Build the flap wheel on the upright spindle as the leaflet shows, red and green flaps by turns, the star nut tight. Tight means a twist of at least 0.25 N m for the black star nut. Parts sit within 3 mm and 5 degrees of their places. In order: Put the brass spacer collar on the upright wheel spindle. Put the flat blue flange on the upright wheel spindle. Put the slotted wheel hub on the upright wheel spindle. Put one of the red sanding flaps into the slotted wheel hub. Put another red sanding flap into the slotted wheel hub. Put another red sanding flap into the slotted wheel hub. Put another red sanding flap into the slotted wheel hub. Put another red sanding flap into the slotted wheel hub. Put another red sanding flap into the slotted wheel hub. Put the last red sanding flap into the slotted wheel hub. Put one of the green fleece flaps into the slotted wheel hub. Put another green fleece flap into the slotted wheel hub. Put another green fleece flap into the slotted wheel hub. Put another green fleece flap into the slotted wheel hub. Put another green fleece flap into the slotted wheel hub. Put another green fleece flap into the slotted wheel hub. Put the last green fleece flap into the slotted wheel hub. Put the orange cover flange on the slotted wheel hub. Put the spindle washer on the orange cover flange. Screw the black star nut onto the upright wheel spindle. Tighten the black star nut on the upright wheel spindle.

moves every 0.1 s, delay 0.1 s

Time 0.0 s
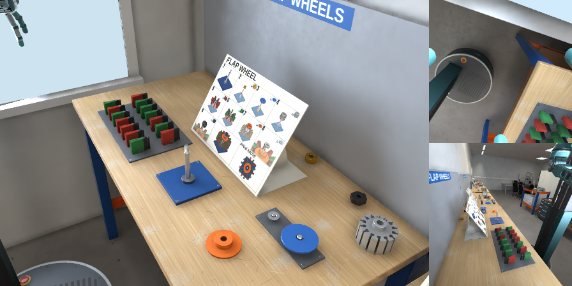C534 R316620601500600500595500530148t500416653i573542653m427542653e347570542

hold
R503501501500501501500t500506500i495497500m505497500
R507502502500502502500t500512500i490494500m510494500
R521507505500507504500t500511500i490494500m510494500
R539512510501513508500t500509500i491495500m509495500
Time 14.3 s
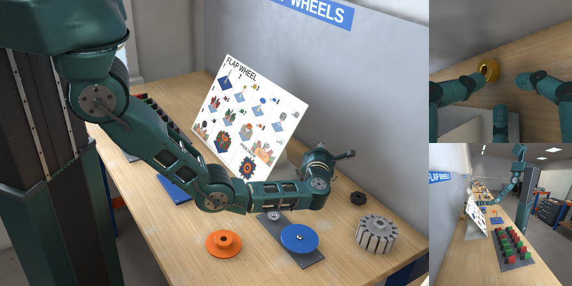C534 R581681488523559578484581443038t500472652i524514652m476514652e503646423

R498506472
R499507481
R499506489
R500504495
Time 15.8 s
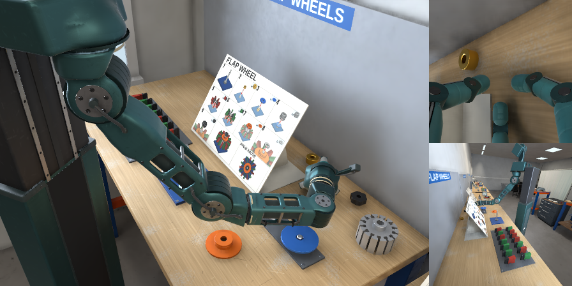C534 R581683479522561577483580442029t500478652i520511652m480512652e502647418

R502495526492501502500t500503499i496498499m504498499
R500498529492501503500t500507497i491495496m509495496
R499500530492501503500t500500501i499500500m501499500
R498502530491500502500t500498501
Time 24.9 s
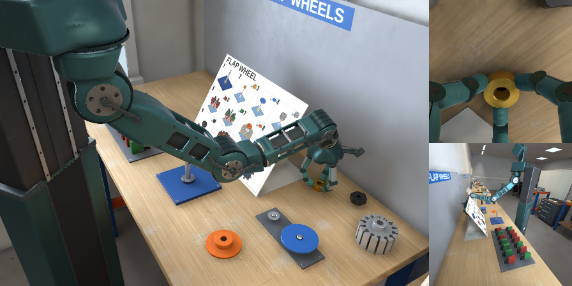C534 R581686477501600500436500423034t500476652i523513652m479512652e509636437

R500483500e500483500
R500477500e500479500
R500471500t500516493i481489491m520488489e501477500
R500472500t500518492i479488489m523487488e501477501
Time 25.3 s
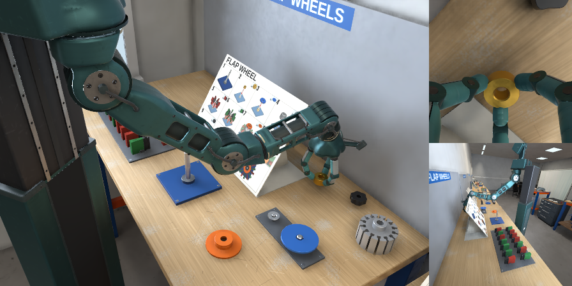C534 R581679477501600500436500423034t500476652i523513652m479512652e509630437

R500474500t500519491i478487488m524486486e500477500
R499477500t500520490i476486487m525485485e500478500
R500478500t500521490i475486486m526485484e500478500
R500479500e500478500
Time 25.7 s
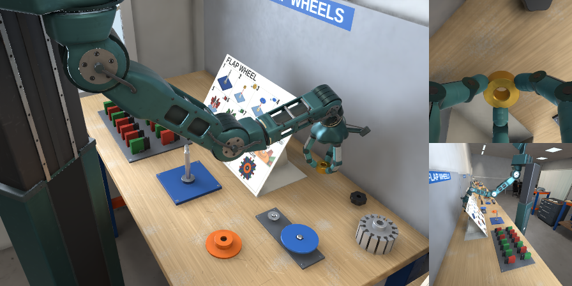C534 R581668477501600500436500423033t500476652i523513652m479512652e510621437

R500478500e500478500
R499477500e500478500
R499477500e500478500
R500478500e500478500
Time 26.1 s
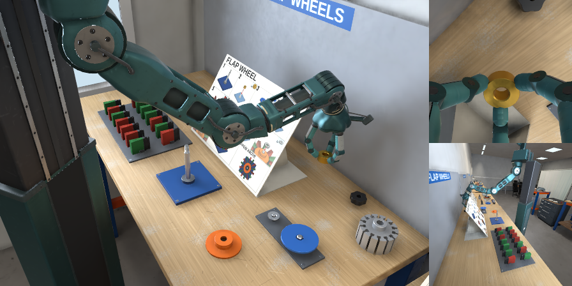C534 R581659477501600500436500423033t500476652i523513652m479512652e510612437

R500479499e500479500
R500480499e500479500
R500485500e499479500
R500491500e500487500
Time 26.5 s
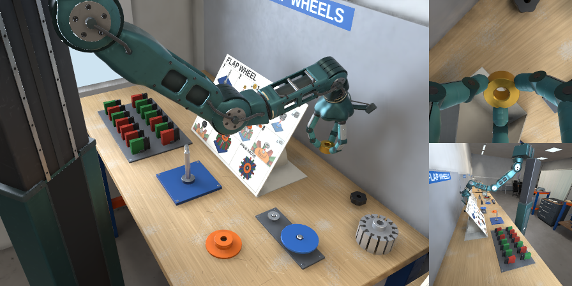C534 R581651477501600500436500423033t500476652i523513652m479512652e510603437

hold
hold
R500499500
hold
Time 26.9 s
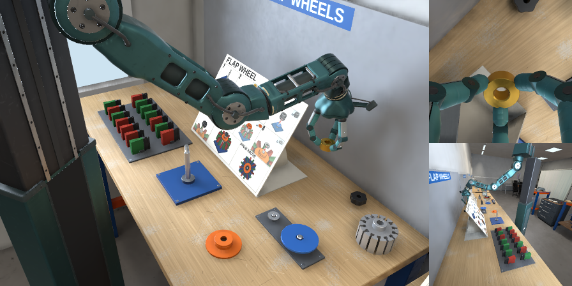C534 R581650477501600500436500423033t500476652i523513652m479512652e509599437

hold
R499496500
R499492499501500499500
R499481499502500499500
R499467499503500499500
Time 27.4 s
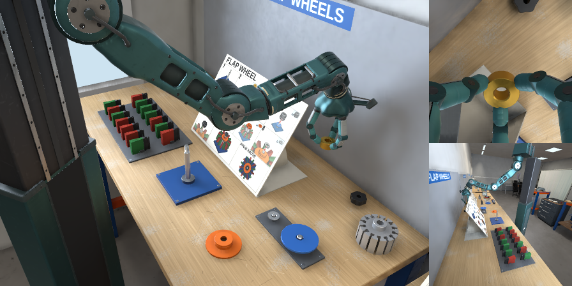C534 R581648477501600501436501423033t500476652i523513652m479512652e509600437

R495454500503499499500
R487448500503497499500
R472447502503492500500
R457449503504488500500
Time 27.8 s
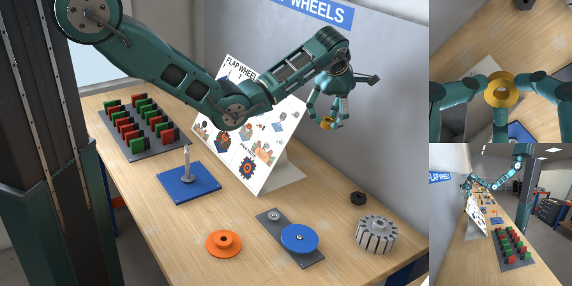C534 R578629477503600506439506421033t500476652i523513652m479512652e509600437

R445459504504485501500
R438473504503484501500
R436486505503483501500
R436495505504483501500
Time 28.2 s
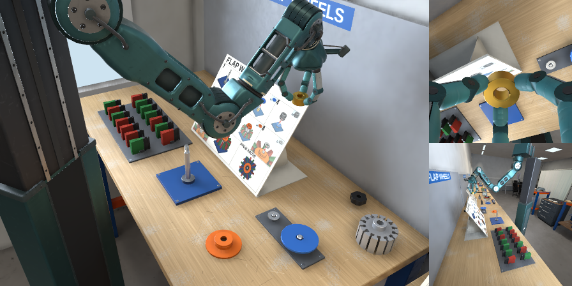C534 R555614478502599511457511411033t500476652i523513652m479512652e505604436

R436500505504483501500
R435501504504482501500
R435501505504482500500
R435500505504482499500
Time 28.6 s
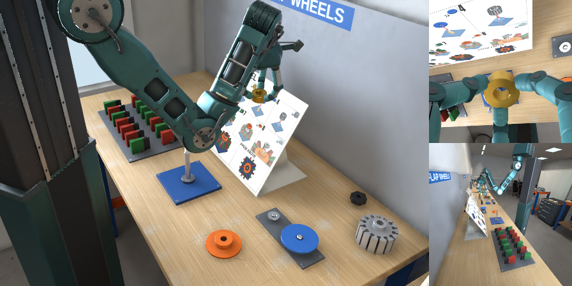C534 R529614480499598518480517404033t500476652i523513652m479512652e493613435

R436503506503482499500
R436509506502482500500
R438521506499482501500
R441534505496481501500
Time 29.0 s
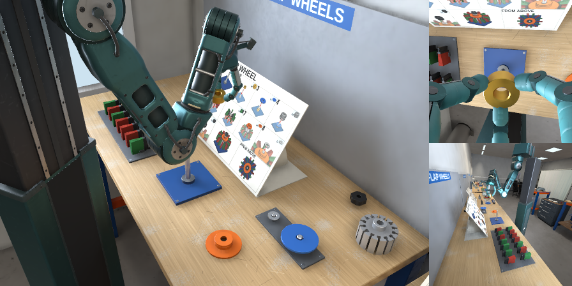C534 R502616482497598521505521402033t500476652i523513652m479512652e480619433

R451545504493484501500
R465552502492488500500
R480552500492493498500
R491548499492497497500
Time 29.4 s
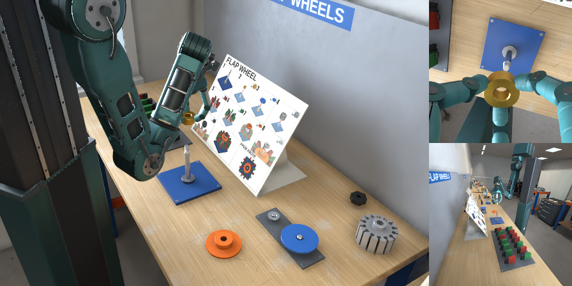C534 R484635483494599510525511404033t500476652i523513652m479512652e463625425

R497536499493499497500
R499521500495499496500
R500509500497500497500
hold
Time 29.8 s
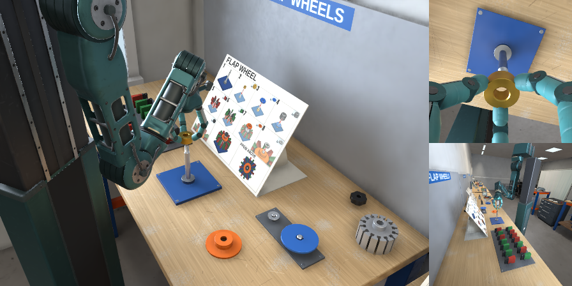C534 R483648482500600500527500404033t500476652i523513652m479512652e456626419

R500500500500500500500
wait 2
R500501499501500499500
R500504499
R500507499501500499500
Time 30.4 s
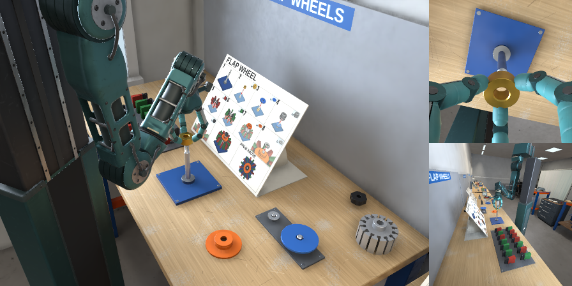C534 R483649482500600500527500404033t500476652i523513652m479512652e456626419

R501509499501500500500
R501510499
R500510500
R500510500
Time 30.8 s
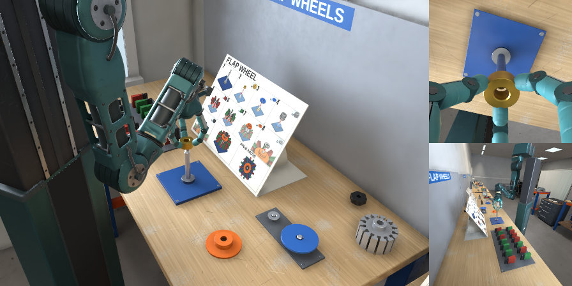C534 R483653482501600502527501404033t500476652i523513652m479512652e454627416

R500510500i474486485m526485485
R500510500
R499510500
R500510500
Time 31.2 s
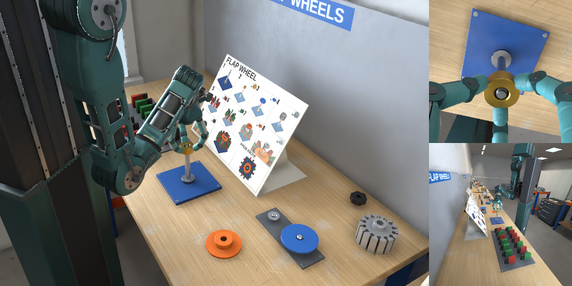C534 R483657482501600501527501404033t500476652i522513651m479512652e453627414

R500510500
R500514500
R500522500
R500527500
